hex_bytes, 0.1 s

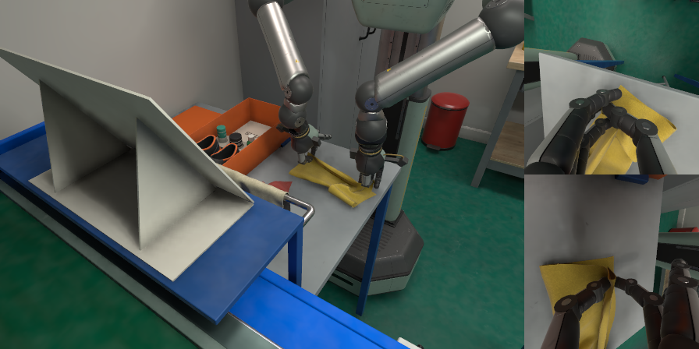R 127 667 953, 29 87 40, 52 -49 70, 1, tips 0 -10 143, 23 89 140, 0 8 145, -23 86 142. L 282 672 811, 16 96 24, -44 29 -85, 0, tips 0 -4 141, 23 5 144, 0 -17 152, -23 3 145. Base. Camera 711, -3 61 79, 100 5 0

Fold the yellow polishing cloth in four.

7F97F180F8227F67F9FF28008008008008008008008008008008008007FD80480C7D98067FCFFF800800800800800800800800800800800800800800800
